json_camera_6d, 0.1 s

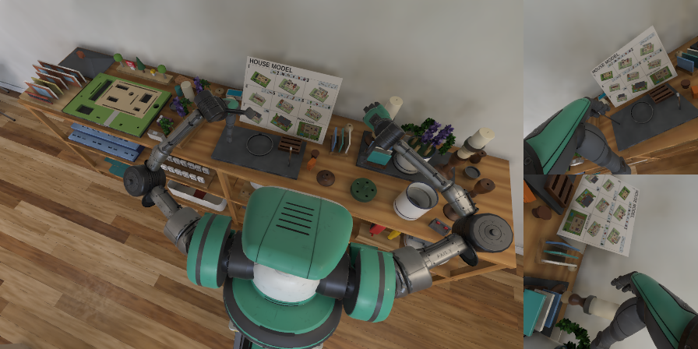R 430 -184 964, 66 -6 75, -55 -71 43, 96, tips 15 -12 123, 21 106 124, 4 106 125, -13 107 122, -28 104 102. L -94 -163 891, 2 49 87, -19 86 -48, 96, tips 15 12 123, 21 -106 124, 4 -106 125, -12 -107 122, -28 -104 102. Base. Camera 1815, -2 -49 -87
{"right": {"position": [0.430, -0.184, 0.964], "rotation": [-0.508, 0.699, 0.503, -0.552, -0.713, 0.433], "gripper": 0.096, "thumb": [0.015, -0.012, 0.123], "index": [0.021, 0.106, 0.124], "middle": [0.004, 0.106, 0.125], "ring": [-0.013, 0.107, 0.122], "little": [-0.028, 0.104, 0.102]}, "left": {"position": [-0.094, -0.163, 0.891], "rotation": [0.981, 0.155, -0.115, -0.191, 0.857, -0.479], "gripper": 0.096, "thumb": [0.015, 0.012, 0.123], "index": [0.021, -0.106, 0.124], "middle": [0.004, -0.106, 0.125], "ring": [-0.012, -0.107, 0.122], "little": [-0.028, -0.104, 0.102]}, "base": [0.000, 0.000, 0.000]}

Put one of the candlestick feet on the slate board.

{"right": {"position": [0.430, -0.153, 0.971], "rotation": [-0.805, 0.499, 0.320, -0.350, -0.836, 0.422], "gripper": 0.096, "thumb": [0.015, -0.012, 0.123], "index": [0.021, 0.106, 0.124], "middle": [0.004, 0.106, 0.125], "ring": [-0.013, 0.107, 0.122], "little": [-0.028, 0.104, 0.102]}, "left": {"position": [-0.094, -0.163, 0.891], "rotation": [0.981, 0.155, -0.114, -0.191, 0.857, -0.479], "gripper": 0.096, "thumb": [0.015, 0.012, 0.123], "index": [0.021, -0.106, 0.124], "middle": [0.004, -0.106, 0.125], "ring": [-0.012, -0.107, 0.122], "little": [-0.028, -0.104, 0.102]}, "base": [0.000, 0.000, 0.000]}
